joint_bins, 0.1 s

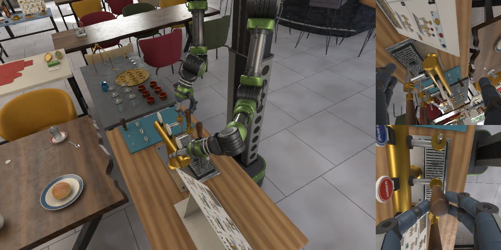R joints -50 17 105 -26 -95 -141, 433 132 312, -7 -1 -100, -100 -4 7, 21, tips 0 -20 144, 12 19 146, -12 17 146. L joints 34 22 84 65 -91 133, 584 360 293, 7 -54 -84, 83 -44 35, 126, tips 0 75 146, 12 -74 147, -12 -74 147. Torso joints 755. Base. Camera 893 893 1003, -39 -65 -66, -82 57 -8

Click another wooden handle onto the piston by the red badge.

128 127 127 128 129 129 13 128 128 128 128 128 128 128 128 128 128 128 128 128 128 128 255 128 128 128 128 128 128 128 128 128 128 128 128 128
